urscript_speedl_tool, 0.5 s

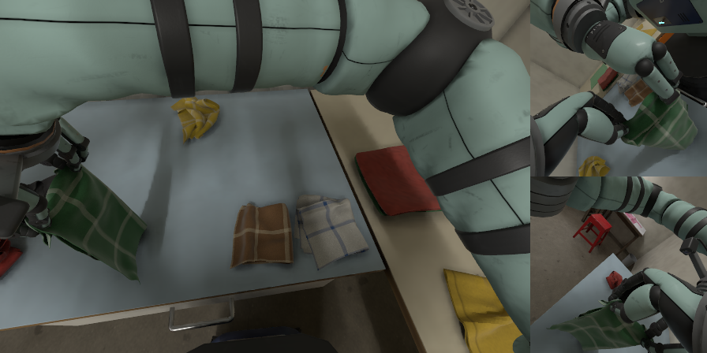R -236 225 93, -2 100 -1, -99 -2 -14, 0, tips 11 38 102, 20 45 104, 4 47 104. L -249 225 175, 2 100 0, -99 2 -14, 0, tips 14 -37 103, 17 -48 106, 5 -45 104. Base. Head -5 38. Camera 567, 2 82 58, 100 -3 0

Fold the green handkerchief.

speedl(in_tool([0.000, -0.018, 0.042, 0.00, 0.00, 0.00]), a=5) # right
rq_move(255) # right
set_thumb([0.000, 0.000, 0.000]) # right
set_index([0.000, 0.000, 0.000]) # right
set_middle([0.000, 0.000, 0.000]) # right
speedl(in_tool([0.002, -0.019, 0.045, 0.00, 0.00, 0.00]), a=5) # left
rq_move(255) # left
set_thumb([0.000, 0.000, 0.000]) # left
set_index([0.000, 0.000, 0.000]) # left
set_middle([0.000, 0.000, 0.000]) # left
set_base([0.000, 0.000, 0.000])
set_head([0.00, 0.00])
